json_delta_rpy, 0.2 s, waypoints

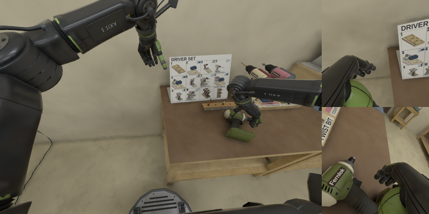R 418 -455 87, 0 1 -100, -39 -92 -1, 78, tips 15 1 124, 21 95 125, 4 93 125, -13 95 122, -27 90 109. L 577 -47 326, -10 -36 -93, -92 -32 22, 94, tips 15 8 124, 21 -102 126, 4 -101 125, -12 -101 122, -27 -99 105. Base. Camera 103 -10 540, 70 -6 -71, -9 -100 0

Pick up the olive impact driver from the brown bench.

{"right": {"position": {"x": 2.1, "y": 3.4, "z": -37.0}, "rotation": {"roll": 0.0, "pitch": -0.1, "yaw": 0.0}, "grip": 0.70, "thumb": {"thumb_x": 0.0, "thumb_y": 6.1, "thumb_z": 0.0}, "index": {"index_x": 0.0, "index_y": -6.7, "index_z": 0.0}, "middle": {"middle_x": 0.0, "middle_y": -5.1, "middle_z": 0.0}, "ring": {"ring_x": 0.0, "ring_y": -4.1, "ring_z": 0.0}, "little": {"little_x": 0.0, "little_y": -3.8, "little_z": 0.0}}, "left": {"position": {"x": 0.0, "y": -0.1, "z": 0.0}, "grip": 0.99, "thumb": {"thumb_x": -0.1, "thumb_y": 1.0, "thumb_z": -0.4}, "index": {"index_x": -0.1, "index_y": -0.4, "index_z": 0.0}, "middle": {"middle_x": 0.0, "middle_y": -0.2, "middle_z": 0.0}, "little": {"little_x": -0.5, "little_y": -1.7, "little_z": -0.7}}, "base": {"forward": 0.0, "left": -0.1, "turn_left": 0.0}}
